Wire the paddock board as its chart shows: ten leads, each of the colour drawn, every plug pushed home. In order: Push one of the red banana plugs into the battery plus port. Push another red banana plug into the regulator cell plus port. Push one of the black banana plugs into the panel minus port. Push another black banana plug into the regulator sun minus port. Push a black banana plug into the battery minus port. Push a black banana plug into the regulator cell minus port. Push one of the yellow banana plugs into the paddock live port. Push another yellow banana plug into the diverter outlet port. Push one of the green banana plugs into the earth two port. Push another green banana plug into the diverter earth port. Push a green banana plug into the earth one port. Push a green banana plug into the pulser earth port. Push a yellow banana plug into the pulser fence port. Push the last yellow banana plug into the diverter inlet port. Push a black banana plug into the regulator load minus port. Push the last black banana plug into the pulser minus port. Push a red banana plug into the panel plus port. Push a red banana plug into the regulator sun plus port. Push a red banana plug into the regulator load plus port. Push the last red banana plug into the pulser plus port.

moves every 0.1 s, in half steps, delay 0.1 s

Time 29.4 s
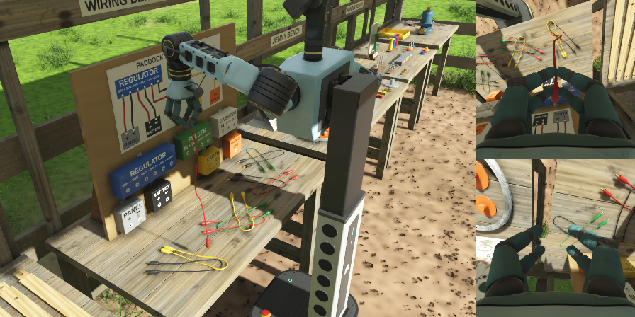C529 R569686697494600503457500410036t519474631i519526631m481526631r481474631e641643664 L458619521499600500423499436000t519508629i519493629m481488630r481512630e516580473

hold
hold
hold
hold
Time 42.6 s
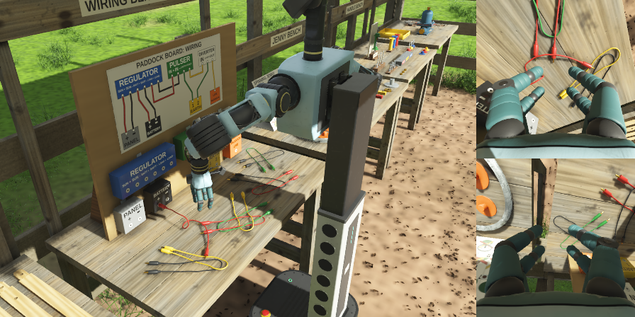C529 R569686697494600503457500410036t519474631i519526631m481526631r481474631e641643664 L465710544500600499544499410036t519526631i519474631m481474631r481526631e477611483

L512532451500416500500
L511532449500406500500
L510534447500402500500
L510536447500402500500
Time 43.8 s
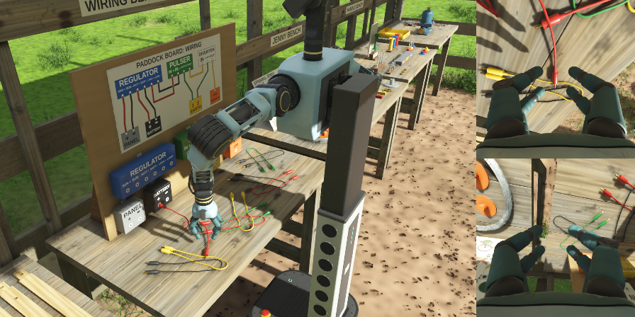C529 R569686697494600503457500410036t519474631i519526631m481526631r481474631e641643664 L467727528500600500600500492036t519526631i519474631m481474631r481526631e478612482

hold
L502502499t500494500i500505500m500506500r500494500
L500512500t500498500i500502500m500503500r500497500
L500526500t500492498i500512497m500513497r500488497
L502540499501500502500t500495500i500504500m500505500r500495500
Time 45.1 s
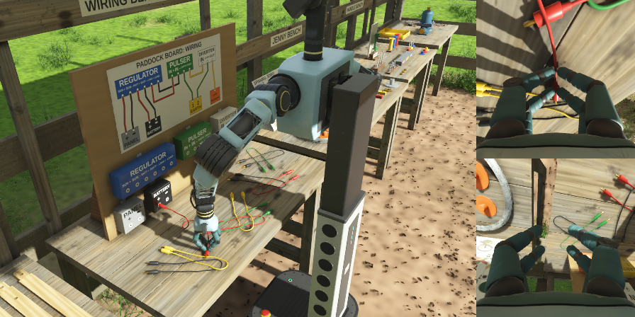C529 R569686697494600503457500410036t519474631i519526631m481526631r481474631e641643664 L467742528500600500600500492009t519513631i519488629m481488630r481512630e481627482

L500512500t500498502i500499503m500494503
Lt500496500i500503501m500498501r500502501
L499506498i500505500
L497508499t500493497i500510496m500512496r500488496
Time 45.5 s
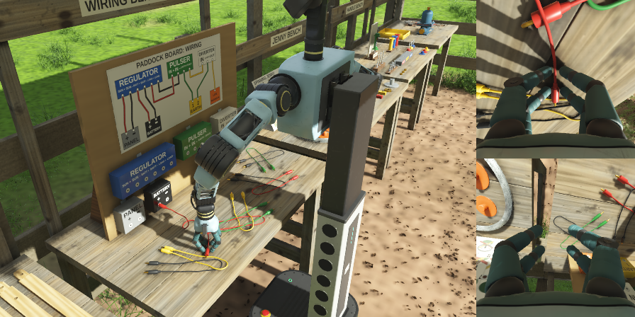C529 R569686697493600503457500410036t519474631i519526631m481526631r481474631e641643664 L468742528500600500600500492007t519511631i519488631m481485631r481515631e482627482

L499510498t500487494i500519490m500522490r500477490
L499510498t500483491i500525485m500529485r500470485
Lr500472485
hold
hold
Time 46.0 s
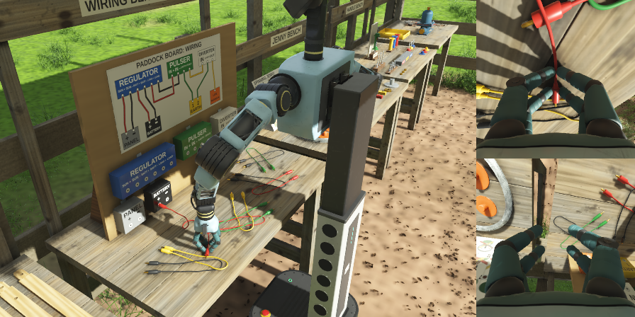C529 R569686698493600503457500410036t519474631i519526631m481526631r481474631e641643664 L468742528500600500600500492001t519509630i519492630m481488630r481512630e482628483

L501480497500504500500
L500448500500512500500
L494414510500534500500
L486398523500558500500m500527485
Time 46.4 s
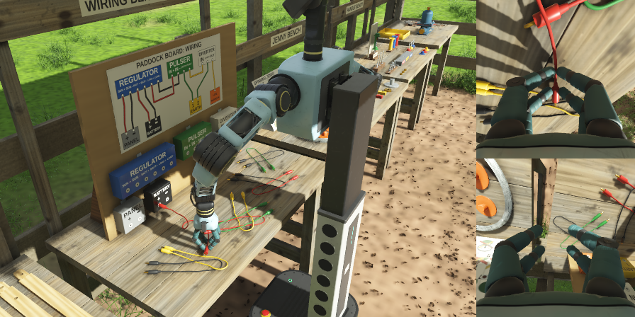C529 R569686697494600503457500410036t519474631i519526631m481526631r481474631e641643664 L467736528499600500599500485001t519509630i519492630m481488630r481512630e480621482

L472402535500582500500
L458412546500596500500
L451422550499604498500
L447426548498608501500
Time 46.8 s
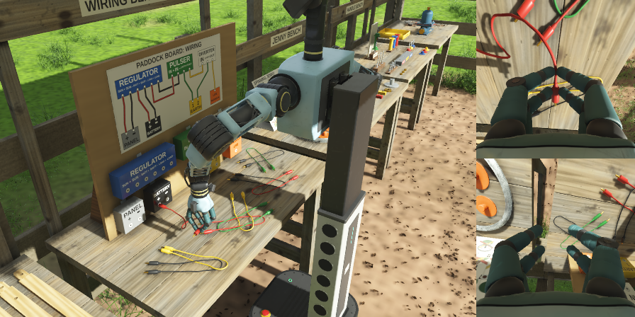C529 R569686697494600503457500410036t519474631i519526631m481526631r481474631e641643664 L461720535499600500578500438001t519509630i519492630m481488630r481512630e478612482

L448430545500610500500
L447430541500610500500
L445432540500610500500
L441430542501610502500
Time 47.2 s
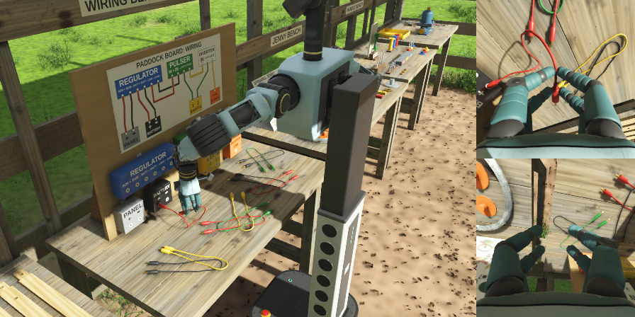C529 R569686697494600503457500410036t519474631i519526631m481526631r481474631e641643664 L451708542499600500524500403001t519509630i519492630m481488630r481512630e477612483

L435428543501608502500
L428430548501606502500
L420442550499594503500
L416460555498580501500
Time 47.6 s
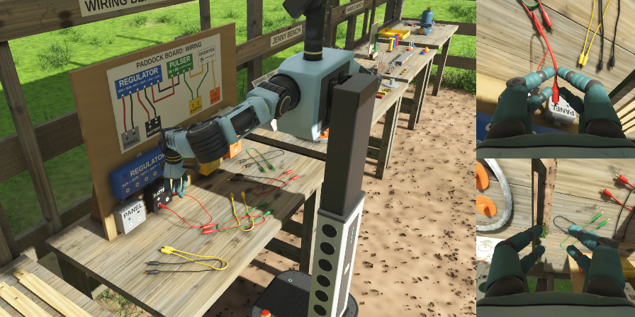C529 R569686697494600503457500410036t519474631i519526631m481526631r481474631e641643664 L439696550499600501463501407001t519509630i519492630m481488630r481512630e476620485

L423480551500554500500
L438494544500530500500
L461502528
hold
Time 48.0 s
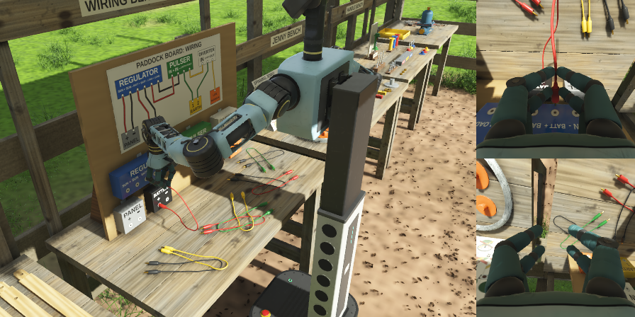C529 R569686698494600503457500410036t519474631i519526631m481526631r481474631e641643664 L426694558500600501441501419001t519509630i519492630m481488630r481512630e472634495

L497500502
hold
hold
hold
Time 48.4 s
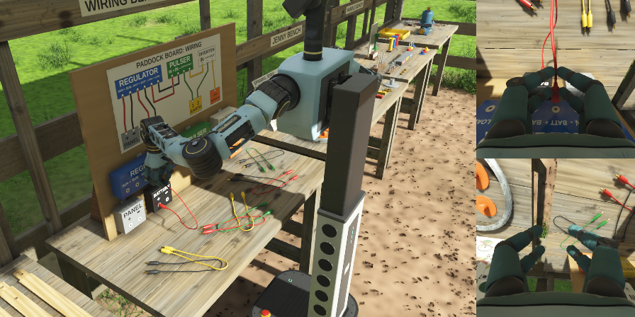C529 R569686697494600503457500410036t519474631i519526631m481526631r481474631e641643664 L426694558499600501441501419001t519509630i519492630m481488630r481512630e471634496

hold
hold
hold
L500500500499500503500
